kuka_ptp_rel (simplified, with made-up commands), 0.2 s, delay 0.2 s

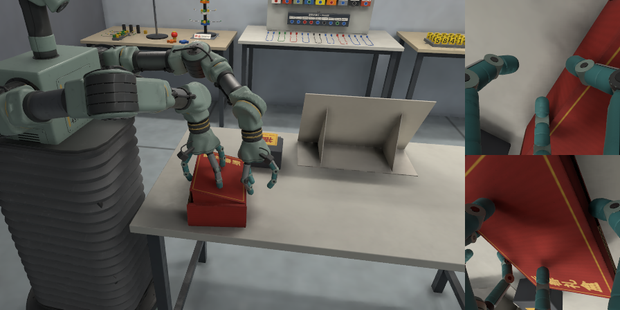R joints 109 14 -115 101 -107 76 111, 508 -23 890, 17 3 -99, -64 76 -9, 109, tips 0 -62 147, 53 30 147, -56 33 146. L joints 99 3 -119 58 -90 73 -83, 645 10 853, 15 -9 -98, -38 -93 3, 57, tips 0 36 147, 32 -18 147, -31 -18 147. Torso joints 295. Base. Camera 761 -867 1469, -19 84 -50, 98 22 1

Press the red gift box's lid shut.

R: PTP_REL {A1 0.72, A2 0.34, A3 0.48, A4 1.81, A5 0.64, A6 0.85, A7 0.72}
R: GRIP(107.9)
R: SET_index({index_x 0.9, index_y 0.1, index_z 0.4})
L: GRIP(57.0)
